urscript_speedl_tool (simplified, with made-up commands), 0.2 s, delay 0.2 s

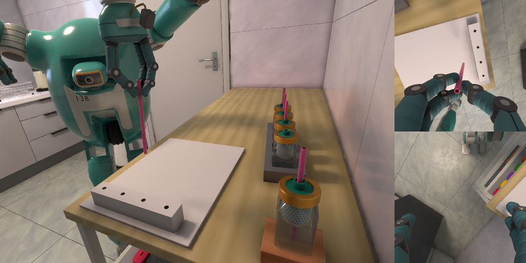R -506 35 474, 0 100 0, 97 0 25, 126, tips 0 -75 146, 12 74 147, -12 74 147. L -128 73 429, 2 100 0, -68 2 -73, 0, tips 0 7 145, 12 -9 147, -12 -3 145. Base. Camera 337, -3 38 93, 100 8 0

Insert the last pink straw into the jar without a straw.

right: speedl(in_tool([0.000, 0.000, 0.000, 0.00, 0.00, 0.00]), a=5)
right: rq_move(0)
right: set_thumb([0.000, 0.000, 0.000])
right: set_index([0.000, 0.000, 0.000])
right: set_middle([0.000, 0.000, 0.000])
left: speedl(in_tool([0.198, -0.205, -0.015, 0.05, 0.05, -0.49]), a=5)
left: rq_move(255)
left: set_thumb([0.000, 0.000, 0.000])
left: set_index([0.000, 0.000, 0.000])
left: set_middle([0.000, 0.000, 0.000])
set_base([0.000, 0.000, 0.00])
